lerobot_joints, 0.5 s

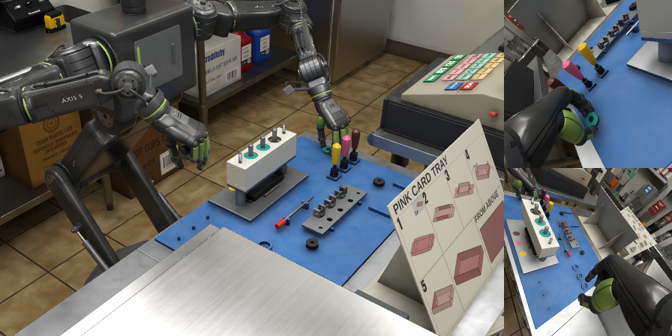R joints 111 74 -95 120 95 -65 14, 429 -250 220, 0 0 -100, 82 57 0, 15, tips 15 26 124, 15 68 125, 6 44 74, -10 40 66, -22 39 60. L joints 70 71 -87 117 52 -49 43, 463 276 23, 0 0 -100, -97 26 0, 24, tips 15 -26 124, 24 -66 126, 6 -65 125, -10 -40 64, -22 -40 58. Torso joints 380. Base. Camera 1179 -1021 908, -51 67 -55, 79 61 0
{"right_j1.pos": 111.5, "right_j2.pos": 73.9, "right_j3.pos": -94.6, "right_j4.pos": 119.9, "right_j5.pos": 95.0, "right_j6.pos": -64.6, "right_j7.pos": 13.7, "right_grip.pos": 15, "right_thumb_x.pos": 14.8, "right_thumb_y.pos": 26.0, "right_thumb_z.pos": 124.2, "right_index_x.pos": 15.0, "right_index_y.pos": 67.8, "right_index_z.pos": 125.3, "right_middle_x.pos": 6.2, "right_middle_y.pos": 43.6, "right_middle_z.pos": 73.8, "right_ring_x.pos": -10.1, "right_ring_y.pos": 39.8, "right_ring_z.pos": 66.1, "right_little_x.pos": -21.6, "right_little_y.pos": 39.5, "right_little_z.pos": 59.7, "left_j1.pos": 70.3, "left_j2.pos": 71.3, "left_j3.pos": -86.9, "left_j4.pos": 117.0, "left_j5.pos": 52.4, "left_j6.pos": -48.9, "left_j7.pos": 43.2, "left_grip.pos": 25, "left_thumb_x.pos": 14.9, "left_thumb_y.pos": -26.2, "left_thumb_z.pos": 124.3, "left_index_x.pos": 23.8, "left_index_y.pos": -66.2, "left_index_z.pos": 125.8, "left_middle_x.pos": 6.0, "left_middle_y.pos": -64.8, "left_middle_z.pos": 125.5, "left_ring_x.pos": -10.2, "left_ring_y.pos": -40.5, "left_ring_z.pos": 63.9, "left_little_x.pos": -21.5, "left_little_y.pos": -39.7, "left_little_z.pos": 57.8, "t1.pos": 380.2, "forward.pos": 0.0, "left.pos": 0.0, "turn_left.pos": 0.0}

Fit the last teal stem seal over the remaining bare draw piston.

{"right_j1.pos": 111.5, "right_j2.pos": 74.0, "right_j3.pos": -94.6, "right_j4.pos": 120.0, "right_j5.pos": 95.1, "right_j6.pos": -64.6, "right_j7.pos": 13.7, "right_grip.pos": 15, "right_thumb_x.pos": 14.9, "right_thumb_y.pos": 25.8, "right_thumb_z.pos": 124.2, "right_index_x.pos": 14.6, "right_index_y.pos": 68.1, "right_index_z.pos": 125.1, "right_middle_x.pos": 6.5, "right_middle_y.pos": 43.7, "right_middle_z.pos": 73.6, "right_ring_x.pos": -10.2, "right_ring_y.pos": 40.6, "right_ring_z.pos": 65.4, "right_little_x.pos": -21.0, "right_little_y.pos": 39.5, "right_little_z.pos": 59.0, "left_j1.pos": 73.4, "left_j2.pos": 71.6, "left_j3.pos": -84.6, "left_j4.pos": 119.2, "left_j5.pos": 56.3, "left_j6.pos": -53.4, "left_j7.pos": 42.2, "left_grip.pos": 9, "left_thumb_x.pos": 15.7, "left_thumb_y.pos": -36.4, "left_thumb_z.pos": 122.0, "left_index_x.pos": 22.8, "left_index_y.pos": -61.2, "left_index_z.pos": 123.8, "left_middle_x.pos": 5.7, "left_middle_y.pos": -60.1, "left_middle_z.pos": 124.1, "left_ring_x.pos": -10.1, "left_ring_y.pos": -40.2, "left_ring_z.pos": 59.2, "left_little_x.pos": -21.0, "left_little_y.pos": -39.7, "left_little_z.pos": 54.2, "t1.pos": 380.2, "forward.pos": 0.0, "left.pos": 0.0, "turn_left.pos": 0.0}
